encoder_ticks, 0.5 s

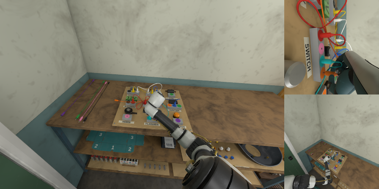R joints 9 44 101 -5 -76 8, 450 -582 45, -15 -67 -73, 96 -26 4, 0, tips 16 36 106, 18 58 109, 6 45 63, -10 43 56, -22 42 51. Torso joints 309. Base. Head -41 34. Camera 89 -63 561, 59 -54 -60, -65 -76 4
2153,2543,3193,1986,1178,2143,0,16,36,106,18,58,109,6,45,63,-10,43,56,-22,42,51,309,0,0,2048,1584,2431

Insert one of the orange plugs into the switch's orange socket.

2137,2530,3168,1972,1212,2154,1,21,63,85,25,30,85,6,45,62,-10,42,56,-21,42,51,308,0,0,2048,1584,2431
